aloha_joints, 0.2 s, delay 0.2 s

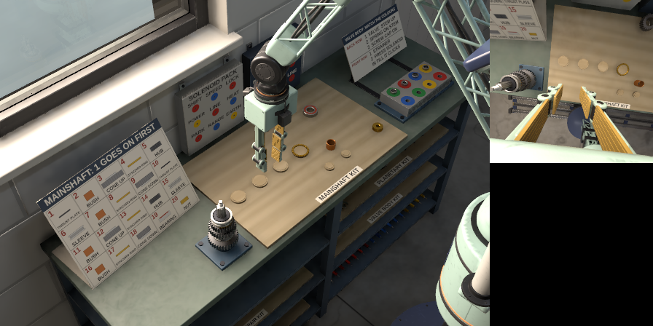R joints -24 31 118 2 30 22, 629 267 216, 0 2 -100, 0 -100 -2, 47. Torso joints 153. Camera -238 1136 1531, 50 -45 -74, -68 -73 -2
[-0.412, 0.542, 2.063, 0.028, 0.529, 0.390, 0.27, 0.153]

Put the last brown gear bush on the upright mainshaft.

[-0.263, 0.574, 2.135, -0.006, 0.428, 0.272, 0.27, 0.153]
